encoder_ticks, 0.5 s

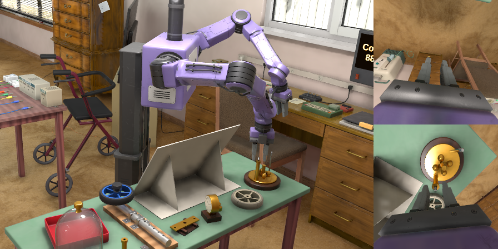R joints 101 22 53 103 76 65 -38, 444 -71 130, 0 1 -100, 99 10 0, 34. L joints 125 35 38 106 73 71 -88, 529 244 231, 20 23 -95, -76 64 0, 26. Torso joints 832. Base. Camera 408 -1773 884, -15 92 -35, 98 18 6
3201,2304,2649,3218,2915,2788,1618,34,3466,2446,2476,3257,2874,2857,1048,26,832,0,0,2048

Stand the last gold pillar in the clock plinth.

3346,2523,2583,3417,2894,2828,1606,34,3466,2446,2476,3257,2874,2858,1048,26,832,0,0,2048
